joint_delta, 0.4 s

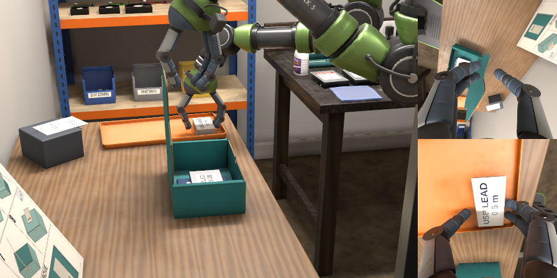R joints 26 -10 94 25 -53 138, 427 -351 32, -2 -1 -100, -99 -11 2, 60, tips 0 -39 145, 12 38 146, -12 38 146. L joints -16 -1 132 -25 -89 -151, 480 163 309, 14 0 -99, 92 37 13, 24, tips 0 21 146, 12 -20 147, -12 -20 147. Torso joints 780. Base. Camera 513 1135 596, -6 -92 -38, -100 8 -2

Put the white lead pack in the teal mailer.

R503499489506510490501t500500500i500500500m500500500 L500500500500500500499t500500500i500500500m500500500 B500500500
